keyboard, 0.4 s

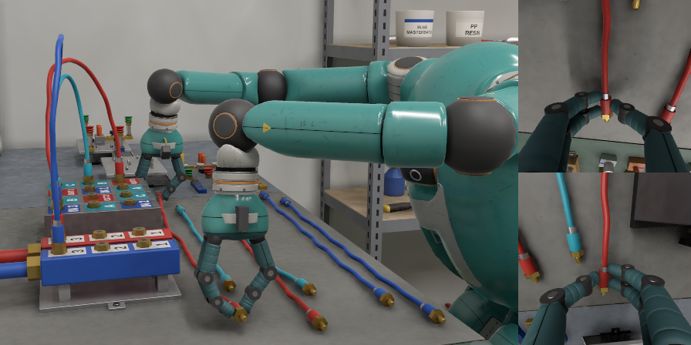R -214 357 1497, -10 99 12, -96 -6 -29, 8, tips 0 -14 144, 12 12 146, -12 11 146. L -33 363 896, -1 99 -16, 96 6 28, 9, tips 0 15 144, 12 -12 146, -12 -10 146. Base. Camera 395, 0 20 98, 100 0 0

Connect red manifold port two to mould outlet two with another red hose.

R> d2 r28 s5 k2 e8 j5 x8 L> a5 r26 w7 k1 q7 j6 x9
